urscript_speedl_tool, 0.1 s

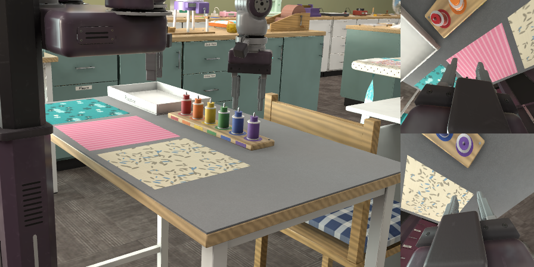R 116 250 1131, 0 100 0, 99 0 -16, 46. L -121 234 1399, 0 100 0, -18 0 -98, 46. Base. Camera 378, 1 28 96, 100 -3 0

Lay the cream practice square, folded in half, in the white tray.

speedl(in_tool([-0.079, -0.019, 0.004, 0.00, 0.00, -0.65]), a=5) # right
rq_move(131) # right
speedl(in_tool([0.144, 0.132, 0.013, 0.01, 0.03, 0.63]), a=5) # left
rq_move(129) # left
set_base([0.000, 0.000, 0.00])
